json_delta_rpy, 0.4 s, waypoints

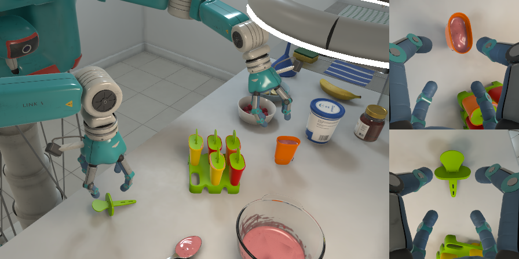R 490 -72 89, 0 -1 -100, -22 98 0, 64, tips 0 -39 123, 39 0 123, 0 39 123, -39 0 123. L 686 323 132, 51 -3 -86, 83 -26 50, 67, tips 0 40 123, 40 0 123, 0 -40 123, -40 0 123. Camera 889 -396 602, -42 68 -60, 82 56 7

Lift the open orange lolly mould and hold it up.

{"right": {"position": {"x": 4.7, "y": -2.3, "z": -18.6}, "rotation": {"roll": 0.0, "pitch": -0.1, "yaw": 1.0}, "grip": 0.52, "thumb": {"thumb_x": 0.0, "thumb_y": -0.5, "thumb_z": 0.1}, "index": {"index_x": 1.3, "index_y": 0.0, "index_z": 0.1}, "middle": {"middle_x": 0.0, "middle_y": 1.3, "middle_z": 0.1}, "ring": {"ring_x": -1.3, "ring_y": 0.0, "ring_z": 0.1}}, "left": {"position": {"x": 18.9, "y": 3.4, "z": -24.8}, "rotation": {"roll": -0.2, "pitch": -3.4, "yaw": 7.7}, "grip": 0.54, "thumb": {"thumb_x": 0.0, "thumb_y": 0.3, "thumb_z": 0.0}, "index": {"index_x": 0.6, "index_y": 0.0, "index_z": 0.0}, "middle": {"middle_x": 0.0, "middle_y": -0.7, "middle_z": 0.0}, "ring": {"ring_x": -0.7, "ring_y": 0.0, "ring_z": 0.0}}}
